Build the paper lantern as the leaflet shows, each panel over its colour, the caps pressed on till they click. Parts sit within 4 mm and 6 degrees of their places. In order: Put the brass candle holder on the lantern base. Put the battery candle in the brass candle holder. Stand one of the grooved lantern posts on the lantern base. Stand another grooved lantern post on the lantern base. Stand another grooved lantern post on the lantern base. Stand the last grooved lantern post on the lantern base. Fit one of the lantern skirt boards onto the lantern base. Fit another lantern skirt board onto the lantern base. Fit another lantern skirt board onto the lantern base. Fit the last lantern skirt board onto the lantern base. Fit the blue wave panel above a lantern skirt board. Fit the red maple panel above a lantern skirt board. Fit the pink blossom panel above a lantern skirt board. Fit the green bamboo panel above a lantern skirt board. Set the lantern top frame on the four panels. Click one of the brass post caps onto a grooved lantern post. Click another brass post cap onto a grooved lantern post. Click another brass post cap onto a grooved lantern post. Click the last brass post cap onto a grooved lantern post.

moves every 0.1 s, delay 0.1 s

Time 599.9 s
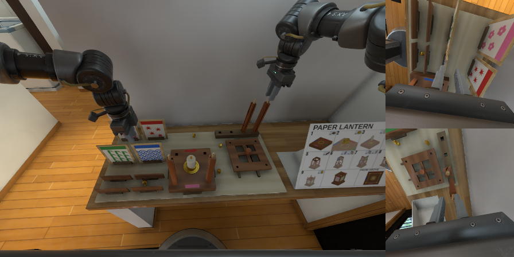C548 R585597380500600500497500600023e589520318 L437620344500600500497500600024e386528316 E500548

R502516501
R500508500
hold
hold
hold
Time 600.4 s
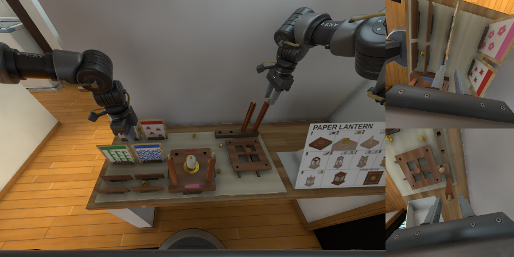C548 R587603382500600500497500600040e589524320 L437620344500600500497500600024e386528316 E500548

R499512499
R501523499
R501529499
R501525500
R499517500
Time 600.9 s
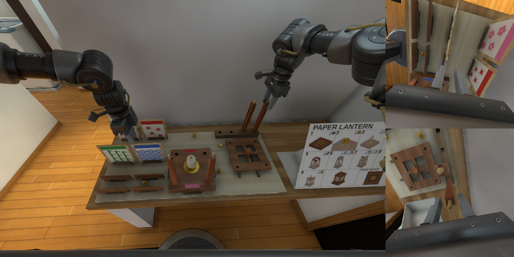C548 R587611382500600500497500600040e591528320 L437620344500600500497500600024e386528316 E500548

R498508500
R498502500500500500500
hold
hold
R500500500500500500460
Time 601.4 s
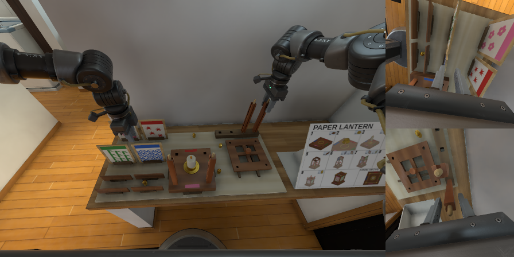C548 R588614382500600500497500600040e592531321 L437620344500600500497500600024e386528316 E500548

R499500500
hold
hold
hold
hold
hold
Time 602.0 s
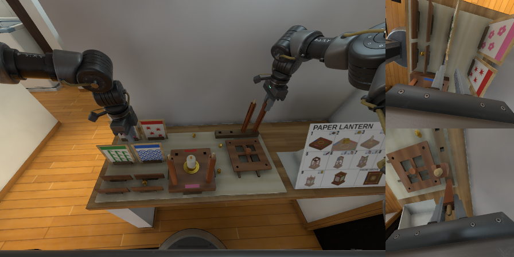C548 R587614382500600500497500600019e592531321 L437620344500600500497500600024e386528316 E500548

hold
R499489500
R499477500
R499468499
R496468497
R486471488
R474477477e515476485
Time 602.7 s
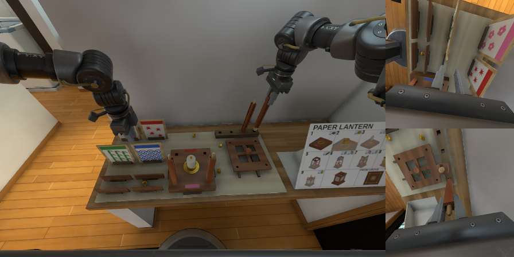C548 R587604381500600500497500600019e590525319 L437620344500600500497500600024e386528316 E500548

R461483465e521476482
R451487459e516476483
R443492457e508482488
R440496459e499487494
R438498464e491493499
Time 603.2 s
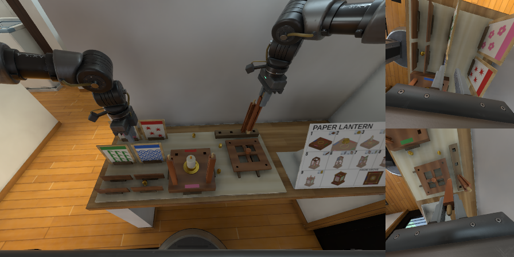C548 R568595366501600501497499600019e595513312 L437620344500600500497500600024e386528316 E500548

R437499467e480488501
R435500471e471489503
R433500473e465492506
R430501477e461498508
R430501482e456500508
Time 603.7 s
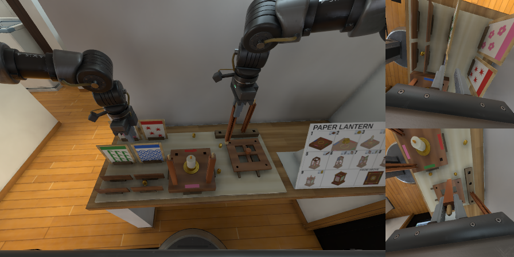C548 R537594350501600500497500600019e582507314 L437620344500600500497500600024e386528316 E500548

R430502487e451503507
R430503490e447505505
R429504493e444507502
R430506496e442510499
R435510500e445513496
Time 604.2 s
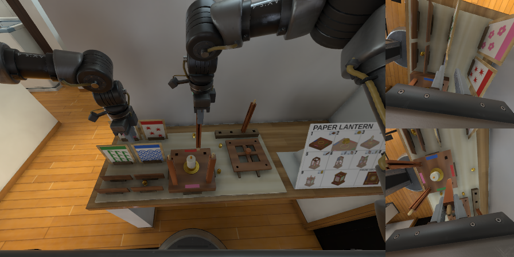C548 R503595344501600500497500600019e554509317 L437620344500600500497500600024e386528316 E500548

R445514503
R464517503
R481519502
R494514502
R499508502
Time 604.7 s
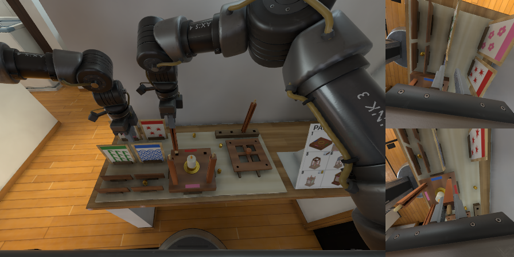C548 R480602344501600500497500600019e532516316 L437620344500600500497500600024e387528316 E500548

hold
R499501500
hold
hold
hold
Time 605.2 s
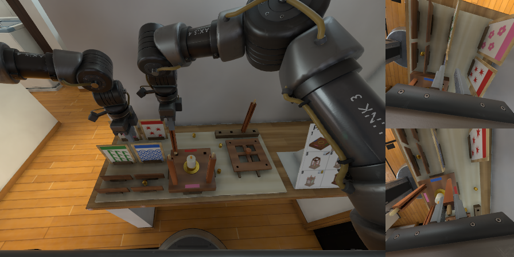C548 R480604345500600500497500600019e531518316 L437619344500600500497500600024e386528316 E500548

hold
hold
hold
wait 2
R500505501
R500510502500499500500
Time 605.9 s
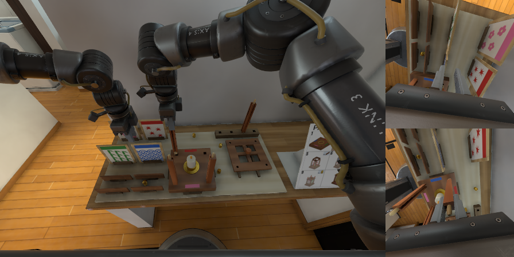C548 R480604345500600500497500600019e531518316 L437619344500600500497500600024e386528316 E500548

R500516501
R500518501
R499519501
R499516501
R499511500
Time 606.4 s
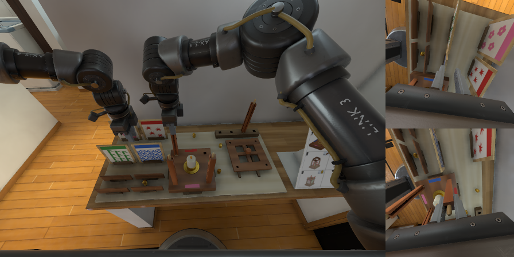C548 R480611345500600500497500600019e532522318 L437619344500600500497500600024e386528316 E500548

hold
hold
hold
R498502501500500500515
hold
hold
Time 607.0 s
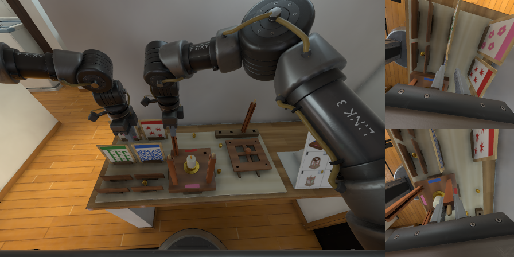C548 R480613345500600500497500600020e532524319 L437619344500600500497500600024e386528316 E500548

hold
R499494500 L494502493
R499482500 L484505481
R499472500 L471510468
R498467500 L462513456
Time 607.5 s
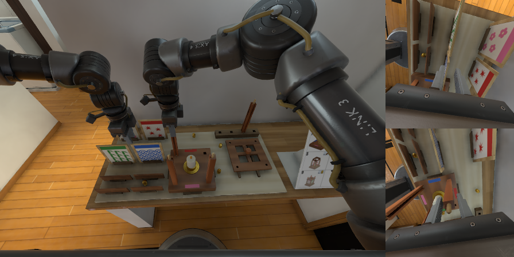C548 R480610345500600500497500600034e532522318 L434620341500600500497500600024e383528314 E500548

R500466501e506475491 L459521453
R504466503 L463532457
R516472508500500500506 L473544468e480527488
R530482514 L483551480e491530498
R546492522 L492548491
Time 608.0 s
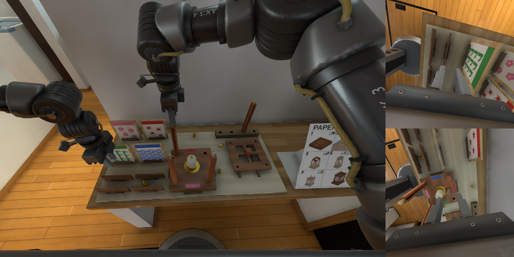C548 R483594346500600501496499600034e536511315 L418633321501600501497499600024e366538303 E500548

R558499527 L499537499
R564503530 L504523503
R566504529 L506511503
R563503527e538495500 L503504502
R559501525 L499502500
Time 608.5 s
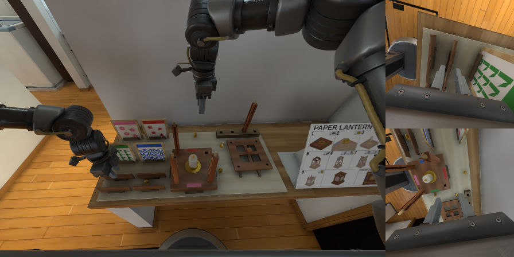C548 R508591357500600500496500600040e559509319 L418649320501600500497500600024e369548307 E500548

R554500523
R551499522
R552500523
R557503526
R561507527
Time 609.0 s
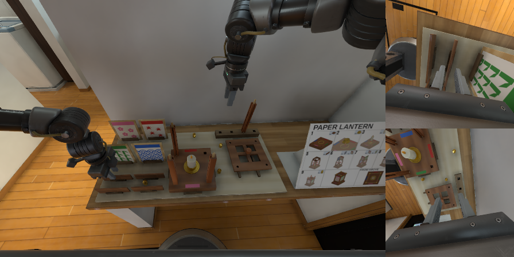C548 R539592369500600500496500600040e573509317 L415649318500600500497500600024e365549304 E500548

R561510527
R554513525
R543514520
R527515513
R513518506e511520507
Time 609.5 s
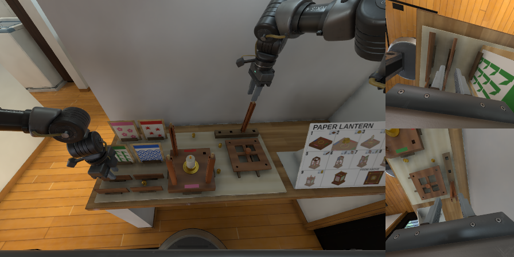C548 R566597380499600500496500600040e579515318 L415649318500600500497500600024e363548303 E500548

R505517503e510518506
R502512501
R500505501
hold
hold
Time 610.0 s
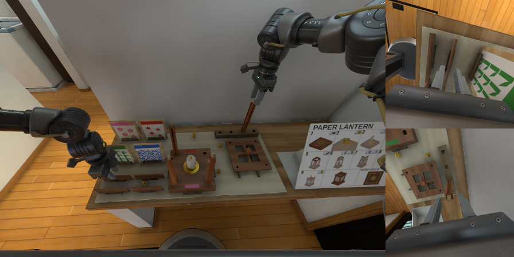C548 R571603381500600500496500600040e582521320 L415649318500600500497500600024e363549303 E500548

hold
hold
hold
hold
R499512499
